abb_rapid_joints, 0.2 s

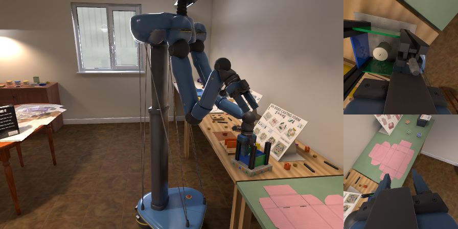R joints 30 15 143 0 -112 0, 463 -437 1257, 61 -35 -71, -50 -87 0, 60. L joints -43 33 51 0 -84 -3, 471 -152 897, 0 1 -100, -72 -70 0, 3. Torso joints 815. Base. Camera 428 -1400 1523, -29 90 -31, 95 31 1
T_ROB_R: MoveAbsJ [30.0,14.6,142.5,0.1,-112.3,0.2], vmax, fine, tool0;
T_ROB_R: g_MoveTo 60.0;
T_ROB_L: MoveAbsJ [-43.2,32.6,50.7,-0.1,-83.7,-2.6], vmax, fine, tool0;
T_ROB_L: g_MoveTo 3.0;
Set_torso [815.4];
Set_base [0.0,0.0,0.0];

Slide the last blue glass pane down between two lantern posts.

T_ROB_L: MoveAbsJ [-43.2,32.9,49.3,-0.1,-82.5,-2.6], vmax, fine, tool0;
T_ROB_L: g_MoveTo 0.0;
Set_base [0.1,-0.1,0.0];
